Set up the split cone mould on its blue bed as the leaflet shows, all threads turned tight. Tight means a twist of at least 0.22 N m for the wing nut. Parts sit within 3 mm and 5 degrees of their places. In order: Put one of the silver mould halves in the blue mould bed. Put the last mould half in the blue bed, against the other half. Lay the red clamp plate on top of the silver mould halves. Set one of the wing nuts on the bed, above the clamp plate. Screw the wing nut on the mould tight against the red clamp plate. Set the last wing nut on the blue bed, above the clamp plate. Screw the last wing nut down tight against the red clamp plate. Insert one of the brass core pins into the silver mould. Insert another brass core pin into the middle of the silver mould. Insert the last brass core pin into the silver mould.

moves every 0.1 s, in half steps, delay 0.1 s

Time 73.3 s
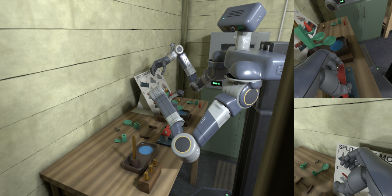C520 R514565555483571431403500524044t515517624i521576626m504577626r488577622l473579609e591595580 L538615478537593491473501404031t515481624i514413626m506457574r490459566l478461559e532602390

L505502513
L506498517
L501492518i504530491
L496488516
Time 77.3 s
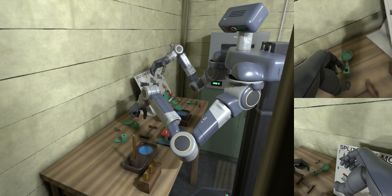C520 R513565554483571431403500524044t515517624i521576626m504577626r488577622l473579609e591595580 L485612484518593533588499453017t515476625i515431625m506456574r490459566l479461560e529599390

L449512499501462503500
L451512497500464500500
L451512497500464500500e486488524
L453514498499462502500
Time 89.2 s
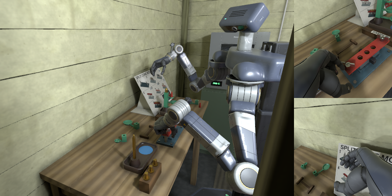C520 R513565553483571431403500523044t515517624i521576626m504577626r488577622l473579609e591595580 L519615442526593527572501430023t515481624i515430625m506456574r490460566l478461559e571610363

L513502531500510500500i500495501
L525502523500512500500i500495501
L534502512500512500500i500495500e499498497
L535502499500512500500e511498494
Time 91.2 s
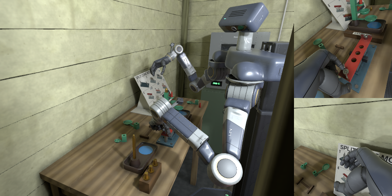C520 R513565554483571431403500524044t515517624i521576626m504577626r488577622l473579609e591595580 L519615448535592515540500408025t515481624i514427625m506456574r490460566l478461559e556603363

L533502483500506500500i501498500
L527502472500506500500
L512502464500506500500i501503500
L501502461i501505500
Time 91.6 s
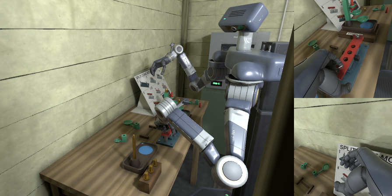C520 R513565554483571431403500524044t515517624i521576626m504577626r488577622l473579609e591595580 L525615445535593514536500407028t515481624i514419625m506456574r490460566l478461559e561605362

L484502465500502500500i501507500
L474502474500502500500i501508500
L463504485i500509499
L458504496i499507499
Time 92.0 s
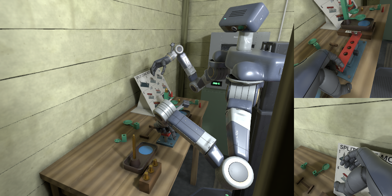C520 R514565554483571431403499524044t515517624i521576626m504577626r488577622l473579609e591595580 L523615440536592513533501406027t515481624i517422626m506456574r490460566l478461559e562604361

L463506511e466484503
L474504526i498499500
L489502532i498496500
L503502534i498495501
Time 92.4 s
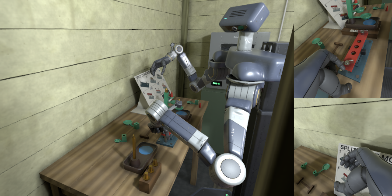C520 R513565553483571431403500523044t515517624i521576626m504577626r488577622l473579609e591595580 L516616441536592513533500406023t515481624i516431625m506456574r490460566l478461559e556601362

L518502529i499494501
L530502521i499495501
L532502511i500494500
L530502499i500495500
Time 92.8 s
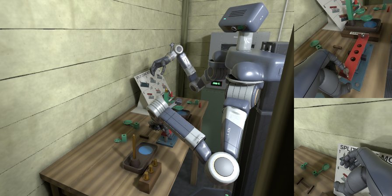C520 R513565554483571431403500524044t515517624i521576626m504577626r488577622l473579609e591595580 L518616447536593513534500406024t515481624i514427625m506456574r490460566l478461559e554602364

L525502491i501498500
L521502487
L517502485i502503500
L517502485
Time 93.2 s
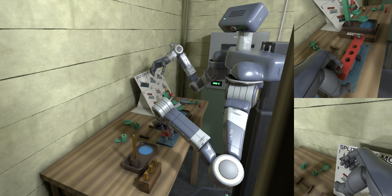C520 R513565554483571431403500524044t515517624i521576626m504577626r488577622l473579609e591595580 L523616447535593513534500406029t515481624i513419625m506456574r490460566l478461559e558604363

L514502486i503508500
L512502486i503511500e506494491
L510502485i503514500
L510502485i503517500
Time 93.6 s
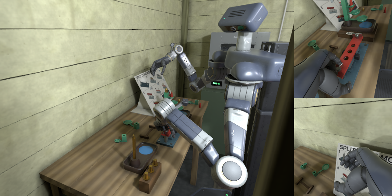C520 R513565554483571431403500524044t515517624i521576626m504577626r488577622l473579609e591595580 L524616445535593513534501406031t515481624i513415625m506456574r490460566l478461559e560604362

Li504520499
Li504523498
Li504525498
Li503526497
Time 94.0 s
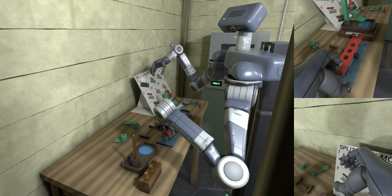C520 R513565554483571431403500524044t515517624i521576626m504577626r488577622l473579609e591595580 L524616444535593513534501406031t515481624i514414626m506456574r490460566l478461559e560604362

L508502490i503528496
L509502489i503529496
L510502485i504530495
L511502479i504531494
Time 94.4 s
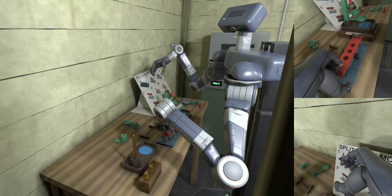C520 R514565555483571431403500524044t515517624i521576626m504577626r488577622l473579609e591595580 L524616445535593513534501406030t515481624i514417626m506456574r490460566l478461559e560604362

L512502475i504532494
L514502471i504534493
L512502470i504536492
L512502470i504538491
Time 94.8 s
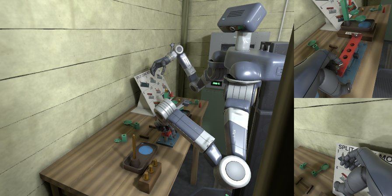C520 R514565555483571431403500524044t515517624i521576626m504577626r488577622l473579609e592595580 L525616444535593514534501406031t515481624i515415626m506456574r490460566l478461559e562605361

Li504541491
hold
hold
hold
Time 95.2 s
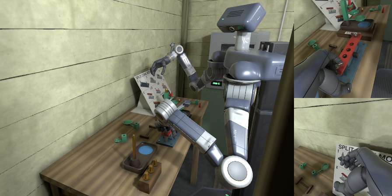C520 R514565555483571431403500524044t515517624i521576626m504577626r488577622l473579609e592595581 L525616443535592514534501406032t515481624i515412626m506456574r490460566l478461559e564605361

L506502490
L503502503
L498502514i504541490
L494500519
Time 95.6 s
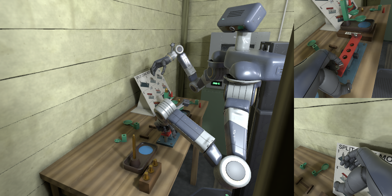C520 R514565555483571432403500524044t515517624i521576626m504577626r488577622l473579609e592595580 L525616444535593513534501406029t515481624i515418626m506456574r490460566l478461559e562605362

L491494518
L488488513500502500500
L490490503i504519493
Li503513495
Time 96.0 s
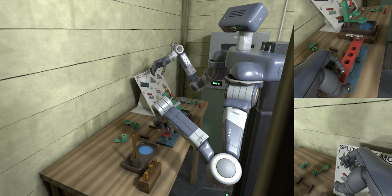C520 R514565554483571432403500524044t515517624i521576626m504577626r488577622l473579609e591595580 L523615449536592513533500406019t515481624i516438623m506457574r490460566l478461559e555603364

Li502509496
Li501506498
L500496494i500504499
L500490494i500502499
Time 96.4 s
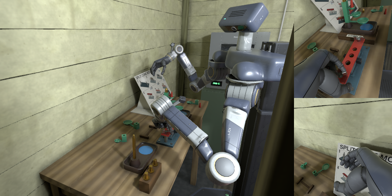C520 R514565554483571431403500524044t515517624i521576626m504577626r488577622l473579609e591595580 L522614449536592513533500406019t515481624i517439623m506456574r490460566l478461559e555603364

L500482489500498500500i499500500
L496470477499490502500i499498500
L491464464498482504500t500495500i499496502e510480476
L483470441498474504500t500494500i499493502e530484469
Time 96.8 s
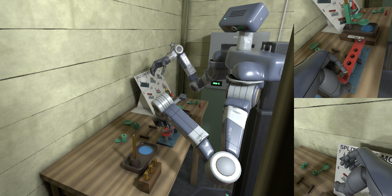C520 R514565554483571431403500523044t515517624i521576626m504577626r488577622l473579609e591595580 L522610447535593514536500407019t515481624i516438623m506456574r490460566l478461559e555601363

L476480421498468506500t500494500i499494502e548492468
L473490407498464506500t500498500i499497501e560500470
L471496397496462505500t501491498i501510498m500500499r500500499l501500499e562500476
L469502395494464504500t500498500i500503500m499500500r500500501l501500500e560500481
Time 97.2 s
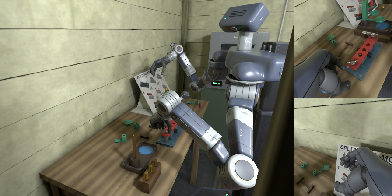C520 R513565554483571431403500523044t515517624i521576626m504577626r488577622l473579609e591595580 L516605432527594520556501417017t515475624i515431625m506456574r490460566l478461559e564599356

L468508394494464504500t501488497i502512497m500500499r500500499l501500499e555502488
L470514399497464503500t499502501i499497501m500500501r500500501l500500501e551504493
L473518407495464502500
L479524424494468504500
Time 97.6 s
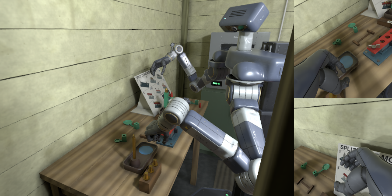C520 R513565554483571431403500524044t515517624i521576626m504577626r488577622l473579609e591595580 L509606409519595523577500436004t516467623i516440624m506456574r490460565l479461559e577600353

L484526444494472504500
L490522466497480503500
L496516483497488501500
L500510494
